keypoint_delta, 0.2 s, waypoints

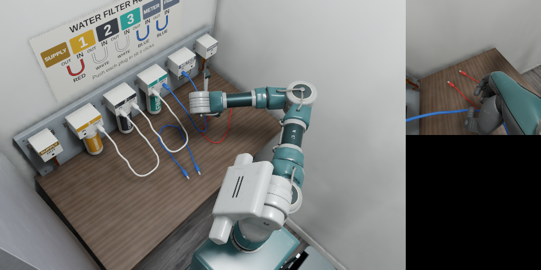R 109 958 803, -29 73 62, 95 27 12, 14, tips 17 27 107, 17 68 108, 6 44 74, -10 40 66, -22 39 60. Base. Camera 1916, 8 83 55, 100 -9 0

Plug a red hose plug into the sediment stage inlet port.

R531520526525505509517500503t500500500i500500500m500500500r500500500l500500500 B500500500
